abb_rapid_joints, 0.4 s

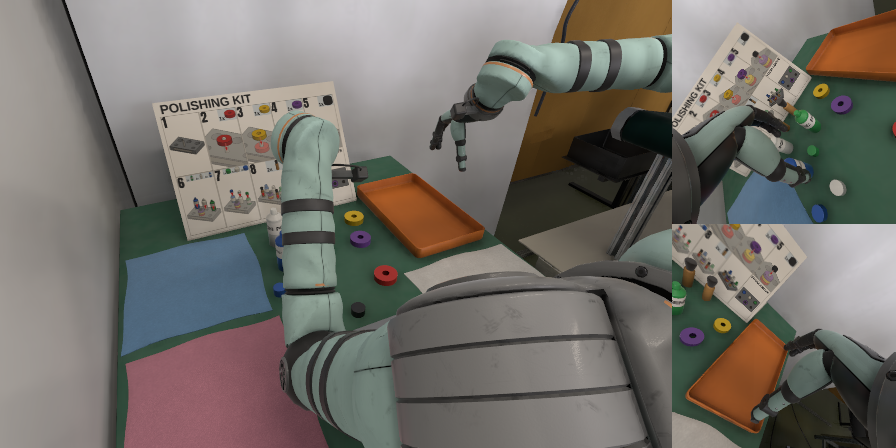R joints 96 45 -77 96 -147 90 -130, 577 -62 210, 0 0 -100, 100 0 0, 81, tips 13 -10 103, 18 89 104, 3 90 105. L joints 41 14 4 106 59 -126 48, 557 215 144, 0 0 -100, -99 16 0, 61, tips 13 -3 105, 18 -77 106, 3 -78 105. Torso joints 240. Base. Camera -11 349 532, 78 -25 -58, -30 -95 0
T_ROB_R: MoveAbsJ [95.8,45.1,-77.2,96.0,-146.5,89.8,-129.9], vmax, fine, tool0;
T_ROB_R: g_MoveTo 80.6;
T_ROB_R: Set_thumb [12.6,-10.3,103.3];
T_ROB_R: Set_index [17.8,89.0,104.3];
T_ROB_R: Set_middle [3.4,89.6,105.3];
T_ROB_L: MoveAbsJ [41.0,13.6,4.2,106.0,59.2,-126.3,47.9], vmax, fine, tool0;
T_ROB_L: g_MoveTo 61.5;
T_ROB_L: Set_thumb [12.9,-3.3,104.8];
T_ROB_L: Set_index [17.7,-76.9,105.9];
T_ROB_L: Set_middle [3.5,-77.8,105.3];
Set_torso [240.4];
Set_base [0.0,0.0,0.0];

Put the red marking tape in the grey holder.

T_ROB_L: MoveAbsJ [39.6,12.6,1.5,107.5,66.9,-125.3,39.5], vmax, fine, tool0;
T_ROB_L: g_MoveTo 61.9;
T_ROB_L: Set_thumb [12.9,-2.3,104.2];
T_ROB_L: Set_index [17.7,-76.5,105.2];
T_ROB_L: Set_middle [3.5,-77.5,105.3];
